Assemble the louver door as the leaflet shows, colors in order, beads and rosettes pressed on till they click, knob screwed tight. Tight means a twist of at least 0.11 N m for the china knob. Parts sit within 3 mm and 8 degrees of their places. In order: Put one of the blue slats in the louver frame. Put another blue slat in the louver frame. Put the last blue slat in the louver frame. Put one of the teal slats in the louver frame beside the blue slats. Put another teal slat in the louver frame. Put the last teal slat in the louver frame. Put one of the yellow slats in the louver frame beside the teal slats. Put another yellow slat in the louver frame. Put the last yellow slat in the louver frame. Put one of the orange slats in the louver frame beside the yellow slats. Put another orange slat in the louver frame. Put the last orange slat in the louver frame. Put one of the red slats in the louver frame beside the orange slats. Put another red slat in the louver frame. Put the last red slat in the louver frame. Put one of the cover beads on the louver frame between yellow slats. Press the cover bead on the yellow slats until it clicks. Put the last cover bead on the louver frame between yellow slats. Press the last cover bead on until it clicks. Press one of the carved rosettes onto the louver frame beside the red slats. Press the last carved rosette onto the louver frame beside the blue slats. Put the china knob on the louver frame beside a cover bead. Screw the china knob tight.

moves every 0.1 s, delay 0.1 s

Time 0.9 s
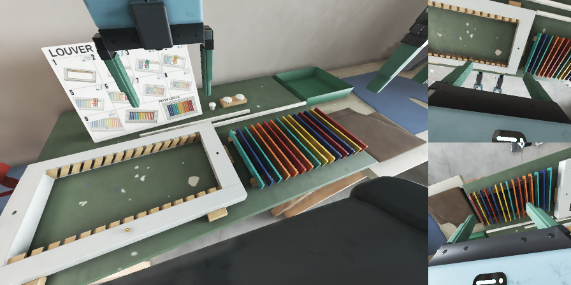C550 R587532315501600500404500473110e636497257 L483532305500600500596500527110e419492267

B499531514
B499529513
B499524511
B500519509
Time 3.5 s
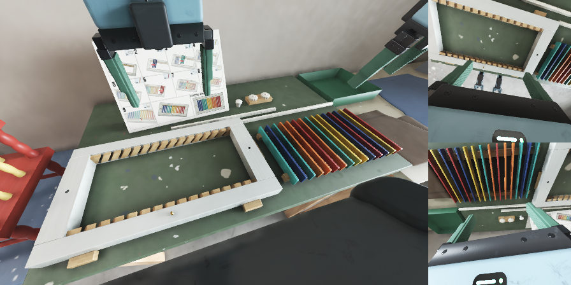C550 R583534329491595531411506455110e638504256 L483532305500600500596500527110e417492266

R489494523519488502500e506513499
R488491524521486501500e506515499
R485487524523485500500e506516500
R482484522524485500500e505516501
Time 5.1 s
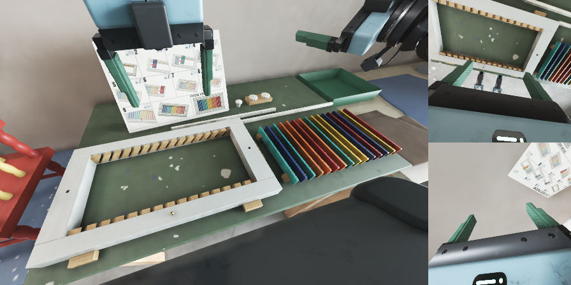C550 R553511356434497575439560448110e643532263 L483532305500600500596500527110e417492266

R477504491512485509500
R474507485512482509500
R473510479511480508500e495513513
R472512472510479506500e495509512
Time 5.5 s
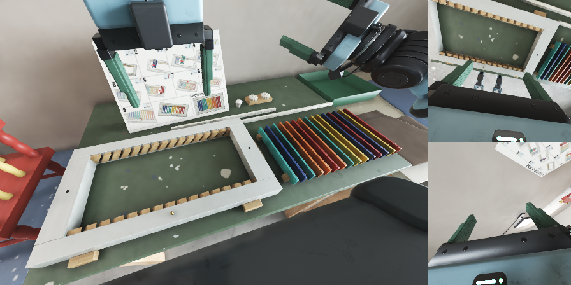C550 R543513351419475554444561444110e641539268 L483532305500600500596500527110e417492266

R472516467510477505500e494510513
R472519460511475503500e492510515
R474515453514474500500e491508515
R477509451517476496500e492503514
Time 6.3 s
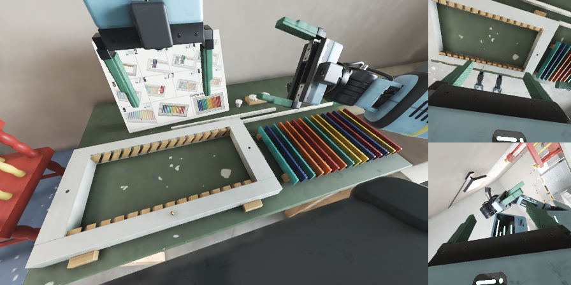C550 R524525315405476478490587452110e634543279 L483532305500600500596500527110e417492266

R495527469518483483500e492493512
R498530475517485482500e493491511
R502532481517486481500e494492510
R506534486516488480500e494493509
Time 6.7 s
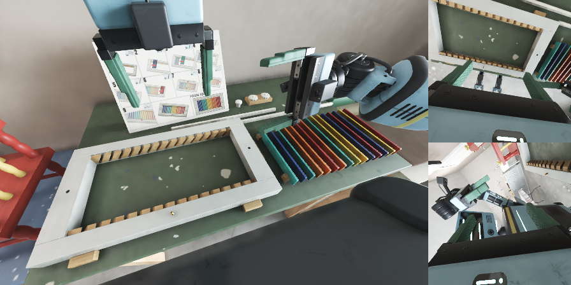C550 R522537302413510453523595478110e631540284 L483532305500600500596500527110e417492266

R509534492516490479500e493492509
R511533498516491479500e492491510
R514531504515493479500e495490507
R516528508514496479500e495490506
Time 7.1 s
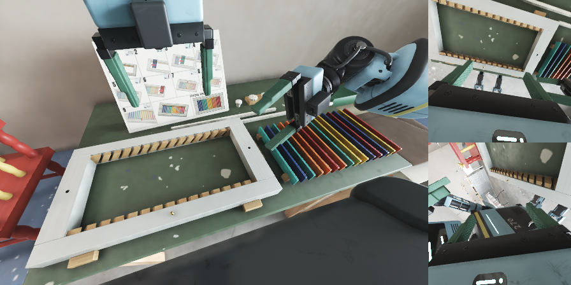C550 R527552299430547447553585506110e629536288 L483532305500600500596500527110e417492266

R518525512514497479500e495490506
R519522515514498479500e495490506
R519518517514499480500e493490507
R519514519514500482500e495491505
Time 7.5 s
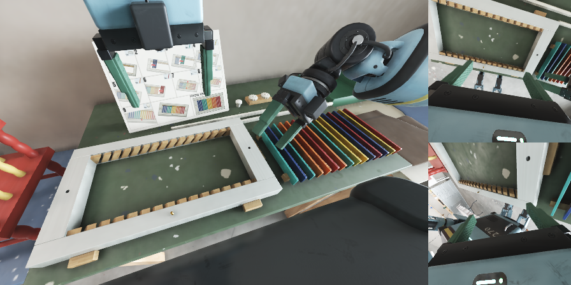C550 R535563305452577458575561524110e626532290 L483532305500600500596500527110e417492266

R519511520513502483500e496491503
R519507519512503484500e496491503
R518504519511503485500e496491503
R517502518511503486500e496492503
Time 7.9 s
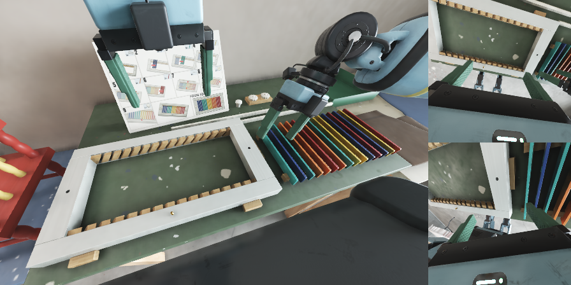C550 R543568314473593475588535531110e625528292 L483532305500600500596500527110e417493266

R516501517510503488500e497494502
R514499516509503490500e496492502
R513498515508503491500
R511497512507503492500
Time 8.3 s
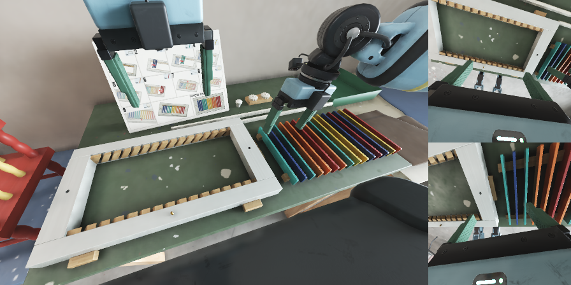C550 R550568321489599490594514531110e623525292 L483532305500600500596500527110e417492266

R510497510506502493500
R508497508505502494500
R506498506504502496500
R504499504502501498500
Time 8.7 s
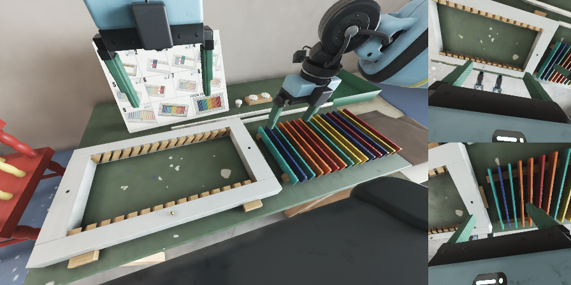C550 R554566325498600498596503528110e623524293 L483532305500600500596500527110e417492266

R502499502501500499500
hold
hold
R500511500500500500460 L489503493
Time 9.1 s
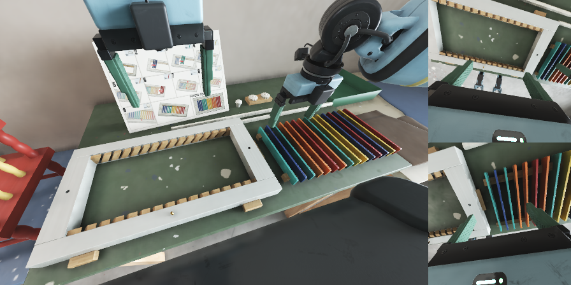C550 R555566326500600500596500528110e623524293 L483532305500600500596500527110e417492266

R500522500500501500460 L476507486
R499531500500501500460 L461512479
R499535500500500500460e502509500 L451515473e450510475
R500530500500500499460 L447515469e447511468
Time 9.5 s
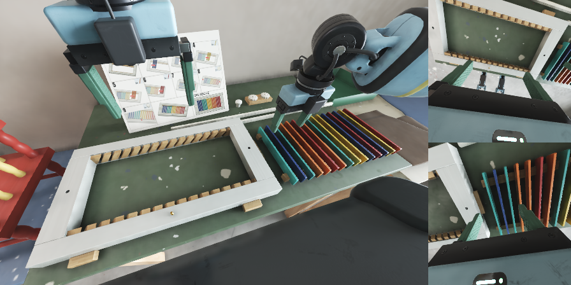C550 R555577326500600500596500527065e623528293 L470536298500600500596500527110e400496259

R500520500500500500460 L445515467e448516464
R500511500500500500472 L445516468e451519460
L445517468e454521455
L445516468e458523451
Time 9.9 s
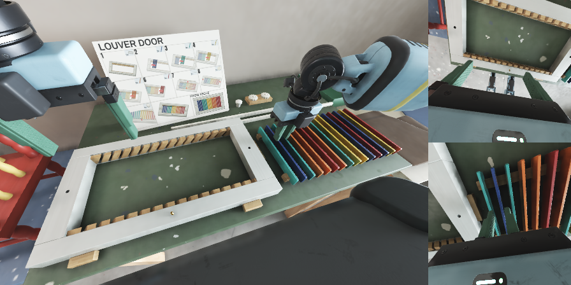C550 R555584326500600500596500527016e624529293 L446543284500600500596500527110e378503241

L445516468e462527448
L445517468e467529444
L445516469e474529442
L447515470e481528442
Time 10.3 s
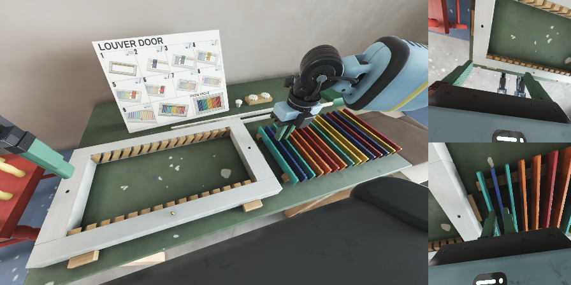C550 R555584326500600500596500527016e624529293 L425549272501600500596499527110e366513223

L451514472
L463511478
L475508485
L487503493
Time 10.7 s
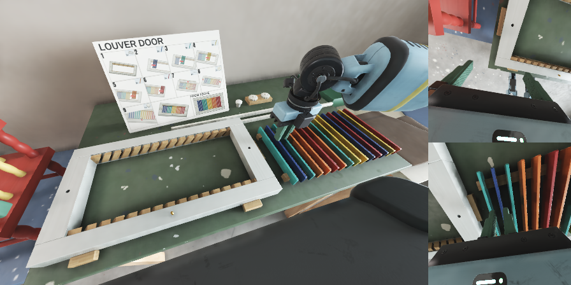C550 R555584326500600500596500527016e624529293 L403556260500600500596500527110e360526198

hold
hold
hold
R501509499
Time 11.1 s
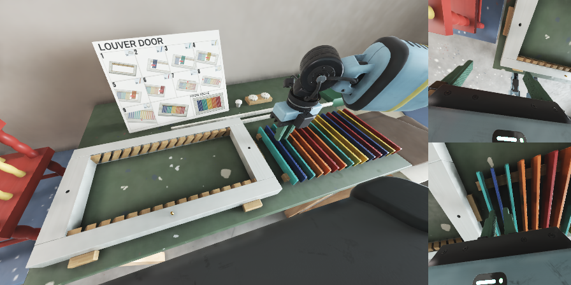C550 R555584326500600500596500527016e624529293 L401556259500600500596500527110e360526197

R503518498499500500500
R504521497498500500500
R503519497498500500484
R502511498
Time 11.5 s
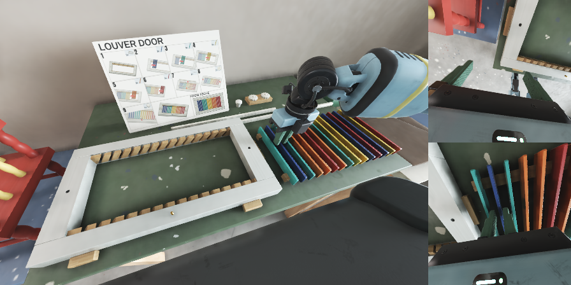C550 R556591325501600498596500527016e624532292 L401556259500600500596500527110e360526197

hold
hold
R500499500
R500490500
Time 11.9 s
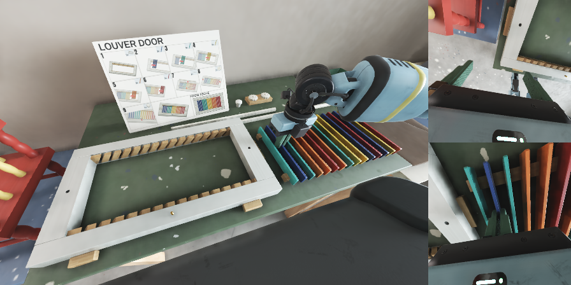C550 R556593325501600497596500527005e624532292 L401556259500600500596500527110e360526198

R499478500
R492468498500500501500
R481464495499500503500
R461476491498500505500e480487517
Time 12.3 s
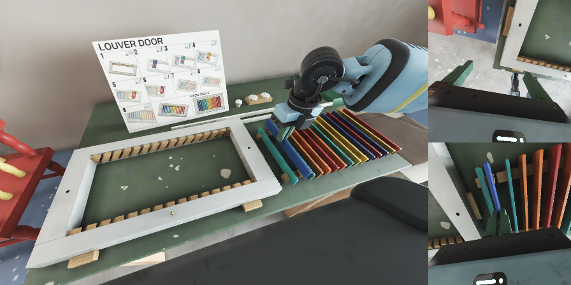C550 R552580324498600497596502527005e623529294 L401556259500600500596500527110e360526198

R445493487497500507500e471489524
R436500486497500509500
R435502485497500510500
R436502485497499510500
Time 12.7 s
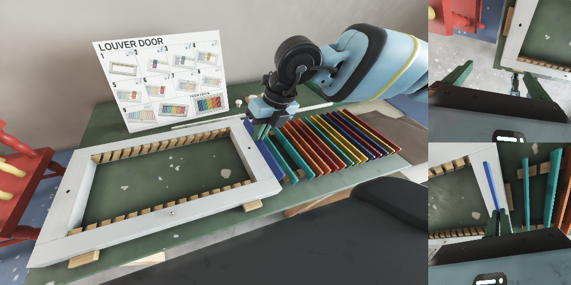C550 R526579318487599493595515527005e608526305 L401556259500600500596500527110e360526198

R436501485497499511500e461501522
R436501485496500511500e460500519
R436501485496500510500
R435501485497500510500 L500500500
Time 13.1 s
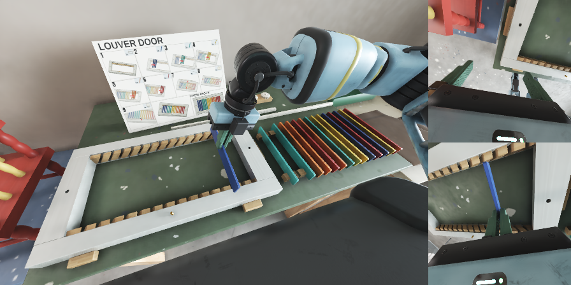C550 R502579312474596488592528526005e595525311 L401556258500600499596500527110e360526198

R435501485498500510500
R436501486498500510500
R436501486497500511500e455509506
R436501485497500511500e455509503
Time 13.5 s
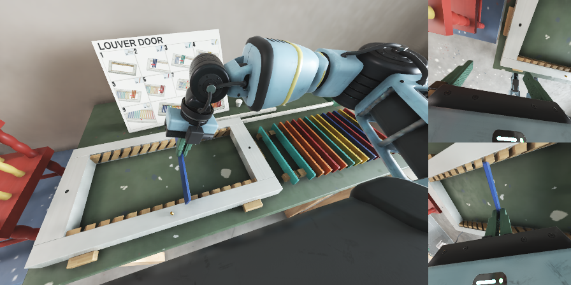C550 R471579305459590484587544524005e569530318 L401556259500600500596500527110e360526198

R436501486497499510500e452510500
R436501486497499510500e452512497
R437500486498500510500
R440501487498501510500
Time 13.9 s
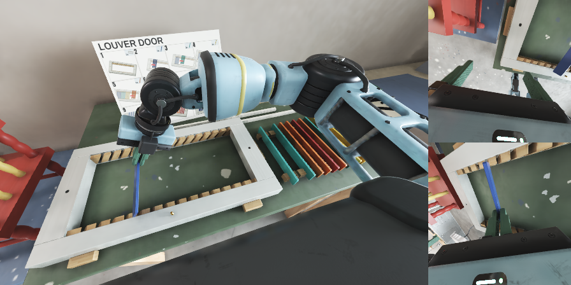C550 R443579299447582479579556523005e548534317 L401556259500600499596500527110e360526198

R445503488498500509500
R461507491499500506500
R477510495
R490508498
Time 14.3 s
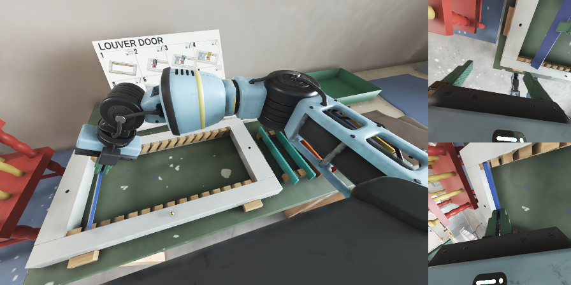C550 R425582294441577478574563521005e534539312 L401556259500600500596500527110e360526198

R497503500500500501500
hold
hold
hold
